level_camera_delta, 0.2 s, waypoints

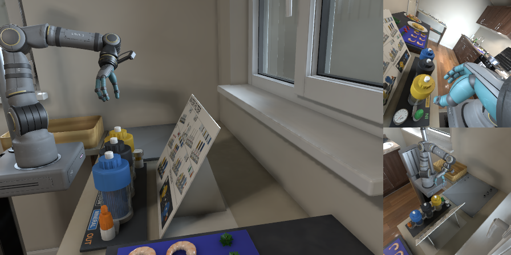R -279 169 949, 21 96 -18, -36 -10 -93, 46, tips 13 10 104, 18 69 105, 3 68 105. Base. Camera 449, -2 29 96, 100 5 0

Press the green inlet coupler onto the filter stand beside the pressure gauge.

done
